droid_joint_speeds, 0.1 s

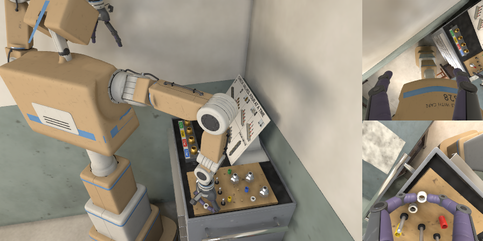R joints 49 103 -138 112 -2 -14 11, -14 -537 19, 0 0 -100, 34 94 0, 16, tips 0 -18 129, 0 15 130. L joints 167 -5 -128 87 -42 79 -79, 295 59 535, 0 0 -100, 0 -100 0, 126, tips 0 75 146, 0 -74 147. Torso joints 756. Base. Camera -552 -729 941, 69 36 -63, 42 -91 -6

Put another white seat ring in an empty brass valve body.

[-0.40, 0.15, 0.45, 0.15, -0.08, 0.03, 0.01, 1.00, 0.000, 0.000, 0.000, 0.000, -0.010, 0.003, -0.02, 0.02, 0.03, 0.04, -0.01, -0.05, 0.02, 0.00, 0.000, 0.000, 0.000, 0.000, 0.000, 0.000, 0.011, 0.000, 0.000, 0.00]
